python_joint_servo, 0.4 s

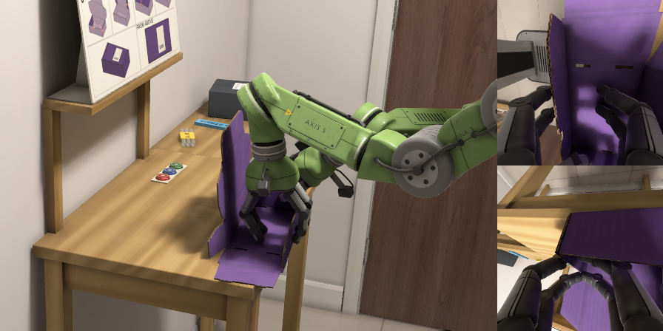R joints -37 -32 48 78 -19 -85 -17, 490 -91 874, 69 -30 -66, 19 95 -24, 3, tips 18 -15 146, 18 4 141, -18 6 143, -18 -3 141. L joints -18 3 31 69 63 -143 -102, 453 47 843, -17 -6 -98, 99 4 -17, 49, tips 19 31 146, 18 -34 147, -18 -34 147, -18 33 147. Torso joints 761. Base. Camera 188 1383 1498, 22 -90 -36, -96 -26 6
right.servo_j([-0.650, -0.555, 0.841, 1.357, -0.331, -1.482, -0.301])
right.gripper.move(0.003)
right.move_thumb(0.018, -0.015, 0.146)
right.move_index(0.018, 0.004, 0.141)
right.move_middle(-0.018, 0.006, 0.143)
right.move_ring(-0.018, -0.003, 0.141)
left.servo_j([-0.311, 0.053, 0.537, 1.197, 1.098, -2.491, -1.778])
left.gripper.move(0.049)
left.move_thumb(0.019, 0.031, 0.146)
left.move_index(0.018, -0.034, 0.147)
left.move_middle(-0.018, -0.034, 0.147)
left.move_ring(-0.018, 0.033, 0.147)
torso.move(0.761)
base.move(0.000, 0.000, 0.000)

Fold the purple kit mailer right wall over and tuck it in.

right.servo_j([-0.645, -0.523, 0.802, 1.307, -0.353, -1.440, -0.284])
right.gripper.move(0.000)
right.move_thumb(0.018, 0.012, 0.131)
right.move_index(0.018, -0.020, 0.127)
right.move_middle(-0.018, -0.022, 0.126)
right.move_ring(-0.018, 0.021, 0.126)
left.servo_j([-0.297, 0.074, 0.507, 1.165, 1.105, -2.473, -1.803])
left.gripper.move(0.055)
left.move_thumb(0.018, 0.041, 0.148)
left.move_index(0.018, -0.029, 0.147)
left.move_middle(-0.018, -0.033, 0.147)
left.move_ring(-0.018, 0.034, 0.147)
torso.move(0.759)
